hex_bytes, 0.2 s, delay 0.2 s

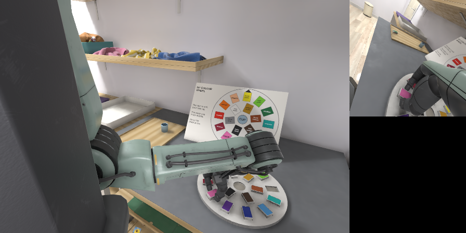R 122 454 433, 0 100 0, -36 0 93, 13, tips 19 32 148, 21 74 150, 9 54 76, -14 52 68. Base. Camera 484, 0 40 91, 100 0 0

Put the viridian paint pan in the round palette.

8388557668007FB7D6D2C80580D80080081C8018017F385B80D7E284D800800800
